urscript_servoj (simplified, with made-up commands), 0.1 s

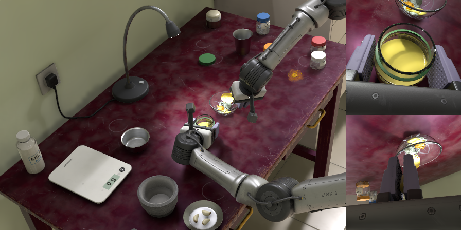R joints 103 8 -122 84 80 -70 126, 610 -36 108, 38 -23 -90, 70 71 11, 6. L joints 51 10 -29 47 -84 69 -79, 695 65 47, 16 -93 -34, -99 -17 1, 69. Torso joints 235. Base. Camera 61 1084 1168, 45 -60 -66, -85 -52 -10
right: servoj([1.8049, 0.1322, -2.1231, 1.4684, 1.4038, -1.2232, 2.1936])
right: rq_move(239)
left: servoj([0.8936, 0.1770, -0.5058, 0.8202, -1.4653, 1.2118, -1.3842])
left: rq_move(67)
set_torso([0.235])
set_base([0.000, 0.000, 0.0000])

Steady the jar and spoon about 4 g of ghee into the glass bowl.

right: servoj([1.8298, 0.1432, -2.0563, 1.4009, 1.5461, -1.2342, 2.1532])
right: rq_move(236)
left: servoj([0.8930, 0.1761, -0.5048, 0.8166, -1.4638, 1.2126, -1.3868])
left: rq_move(75)
